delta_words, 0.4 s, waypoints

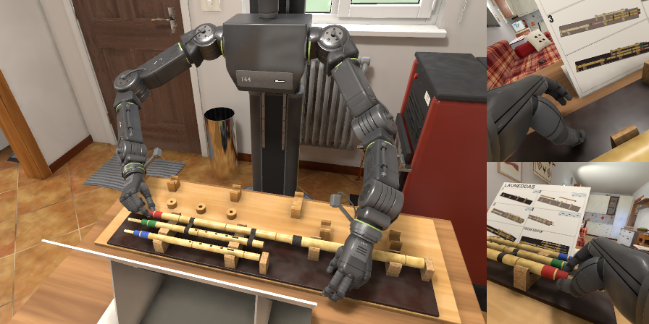R -272 575 603, 52 71 -48, -25 -41 -88, 3, tips 13 28 104, 13 51 105, 6 37 57, -8 34 51, -18 33 46. L 157 596 399, -39 92 0, 27 12 96, 52, tips 13 -7 104, 20 -71 105, 5 -71 105, -8 -34 55, -18 -33 50. Base. Camera 632, -3 57 82, 100 4 0

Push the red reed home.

R left 1 near 1 tipaway 0 open 3t500497500i500503500m500500500r499501499l500501499 L left 1 down 10 away 1 tipnear 1 open 2t494502501i500500500m500501500r500500500l500500500 B500500500
